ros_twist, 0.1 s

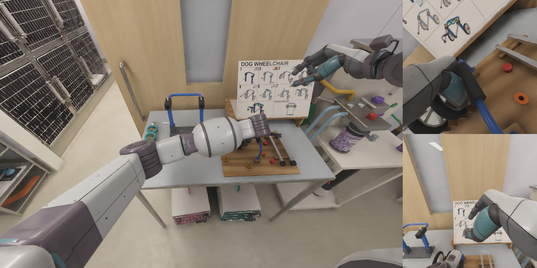R 609 -368 1293, 38 54 -75, 92 -27 28, 17, tips 21 32 153, 23 84 155, 9 54 93. L 649 -264 909, 2 8 -100, -99 14 -1, 16, tips 21 -33 153, 23 -83 155, 9 -55 93. Head -3 47. Camera 124 -4 1536, 68 -3 -73, -5 -100 0

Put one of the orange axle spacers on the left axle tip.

right_twist: {linear: {x: 0.000, y: 0.000, z: 0.000}, angular: {x: 0.00, y: 0.00, z: 0.00}}
right_gripper: {position: 0.017}
right_thumb: {thumb_x: 0.000, thumb_y: 0.000, thumb_z: 0.000}
right_index: {index_x: 0.000, index_y: 0.000, index_z: 0.000}
right_middle: {middle_x: 0.000, middle_y: 0.000, middle_z: 0.000}
left_twist: {linear: {x: 0.000, y: 0.000, z: 0.000}, angular: {x: 0.00, y: 0.00, z: 0.00}}
left_gripper: {position: 0.017}
left_thumb: {thumb_x: 0.000, thumb_y: 0.000, thumb_z: 0.000}
left_index: {index_x: -0.003, index_y: 0.014, index_z: -0.004}
left_middle: {middle_x: 0.000, middle_y: 0.000, middle_z: 0.000}
head: {pan: 0.00, tilt: 0.00}
